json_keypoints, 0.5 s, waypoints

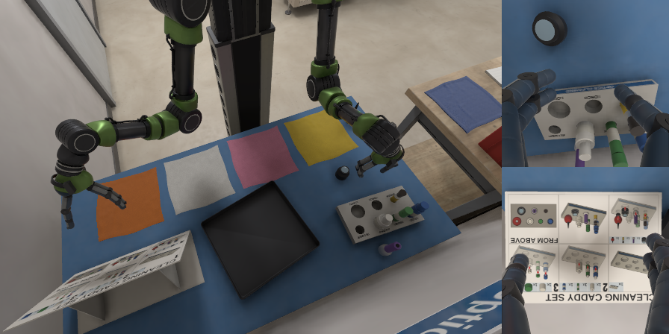R 390 -656 1057, 55 0 -83, -8 100 -5, 126, tips 0 -75 146, 12 74 147, -12 74 147. L 551 244 945, 1 -1 -100, 30 96 0, 65, tips 0 42 146, 12 -40 147, -12 -40 146. Base. Camera 765 -294 1738, -44 15 -88, 37 93 -3
{"right": {"points": [323.4, -656.5, 1156.9, 395.5, -728.8, 1060.4, 384.0, -583.4, 1053.3], "thumb": [0.0, -74.9, 145.6], "index": [11.5, 73.6, 146.7], "middle": [-11.5, 73.6, 146.7]}, "left": {"points": [549.9, 244.5, 1065.0, 563.6, 284.3, 944.8, 538.5, 203.0, 945.1], "thumb": [0.0, 41.7, 145.5], "index": [11.5, -40.5, 146.8], "middle": [-11.5, -40.4, 146.5]}, "base": [0.0, 0.0, 0.000]}

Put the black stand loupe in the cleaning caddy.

{"right": {"points": [323.1, -656.5, 1157.0, 395.2, -728.8, 1060.5, 383.7, -583.4, 1053.5]}, "left": {"points": [487.6, 202.0, 1040.8, 501.5, 242.4, 920.8, 475.1, 161.1, 920.8], "thumb": [0.0, 41.8, 145.5], "index": [11.5, -40.8, 146.8], "middle": [-11.5, -40.8, 146.5]}, "base": [0.1, 0.0, 0.000]}
